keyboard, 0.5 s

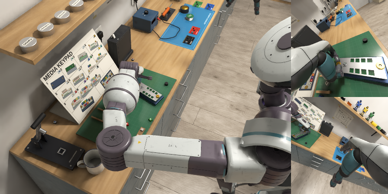R 486 692 1161, 0 100 0, -86 0 51, 119, tips 21 -14 152, 30 130 154, 6 130 155. L -33 1057 969, -1 100 -1, -13 -1 -99, 2, tips 25 -42 133, 27 -74 135, 9 -54 89. Camera 1097, 1 77 64, 100 -1 0

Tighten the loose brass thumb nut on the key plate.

L> d2 w2 e36 x2 middle 0 0 -5
